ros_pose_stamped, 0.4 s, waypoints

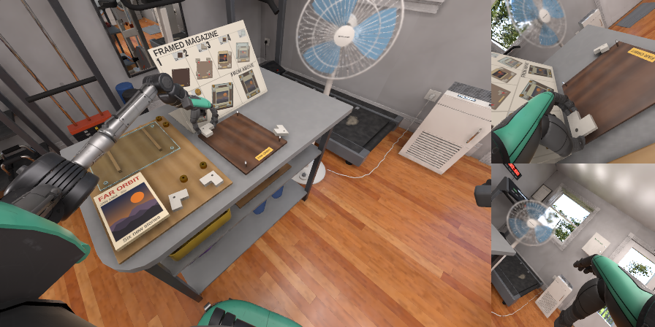R 524 -323 1003, 66 -14 -74, 75 -3 67, 96, tips 15 -12 123, 21 106 124, 4 106 125, -13 107 122, -28 104 102. L 620 370 845, -1 0 -100, -90 44 1, 46, tips 15 -16 124, 24 -77 125, 6 -77 125, -10 -43 56, -22 -42 51. Base. Head 19 42. Camera 131 28 1296, 61 25 -75, 33 -94 -4
right_pose: {position: {x: 0.5238, y: -0.3233, z: 1.0025}, orientation: {x: 0.687, y: 0.631, z: 0.209, w: 0.292}}
right_gripper: {position: 0.0960}
right_thumb: {thumb_x: 0.0150, thumb_y: -0.0121, thumb_z: 0.1231}
right_index: {index_x: 0.0211, index_y: 0.1057, index_z: 0.1242}
right_middle: {middle_x: 0.0040, middle_y: 0.1064, middle_z: 0.1253}
right_ring: {ring_x: -0.0125, ring_y: 0.1068, ring_z: 0.1216}
right_little: {little_x: -0.0281, little_y: 0.1044, little_z: 0.1022}
left_pose: {position: {x: 0.6197, y: 0.3703, z: 0.8453}, orientation: {x: 0.527, y: -0.850, z: -0.004, w: 0.002}}
left_gripper: {position: 0.0461}
left_thumb: {thumb_x: 0.0154, thumb_y: -0.0162, thumb_z: 0.1242}
left_index: {index_x: 0.0238, index_y: -0.0772, index_z: 0.1253}
left_middle: {middle_x: 0.0059, middle_y: -0.0774, middle_z: 0.1251}
left_ring: {ring_x: -0.0104, ring_y: -0.0425, ring_z: 0.0555}
left_little: {little_x: -0.0221, little_y: -0.0420, little_z: 0.0506}
base: {forward: 0.0000, left: 0.0000, turn_left: 0.000}
head: {pan: 0.340, tilt: 0.739}

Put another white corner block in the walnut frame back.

right_pose: {position: {x: 0.5237, y: -0.3233, z: 1.0025}, orientation: {x: 0.687, y: 0.631, z: 0.209, w: 0.291}}
right_thumb: {thumb_x: 0.0149, thumb_y: -0.0120, thumb_z: 0.1231}
right_index: {index_x: 0.0211, index_y: 0.1056, index_z: 0.1243}
right_middle: {middle_x: 0.0039, middle_y: 0.1063, middle_z: 0.1253}
right_ring: {ring_x: -0.0126, ring_y: 0.1067, ring_z: 0.1216}
right_little: {little_x: -0.0281, little_y: 0.1043, little_z: 0.1022}
left_pose: {position: {x: 0.6200, y: 0.3705, z: 0.8423}, orientation: {x: 0.527, y: -0.850, z: -0.004, w: 0.003}}
left_gripper: {position: 0.0315}
left_thumb: {thumb_x: 0.0171, thumb_y: -0.0377, thumb_z: 0.1201}
left_index: {index_x: 0.0229, index_y: -0.0673, index_z: 0.1238}
left_middle: {middle_x: 0.0063, middle_y: -0.0670, middle_z: 0.1229}
left_ring: {ring_x: -0.0107, ring_y: -0.0428, ring_z: 0.0553}
left_little: {little_x: -0.0215, little_y: -0.0415, little_z: 0.0510}
base: {forward: 0.0002, left: -0.0001, turn_left: 0.000}
head: {pan: 0.340, tilt: 0.737}
